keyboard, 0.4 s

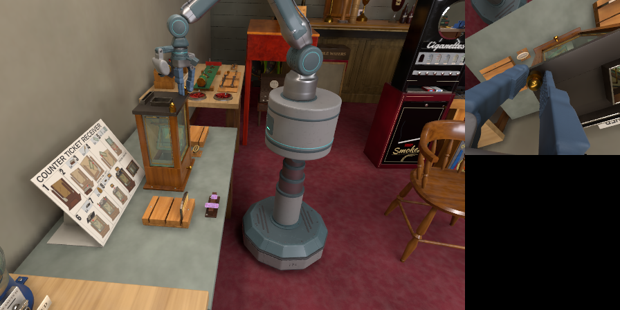R -199 382 1122, 0 100 -1, -71 0 -70, 24. Base. Camera 743, 1 52 85, 100 -2 0

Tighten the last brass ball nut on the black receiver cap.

> a3 w7 e36 x24
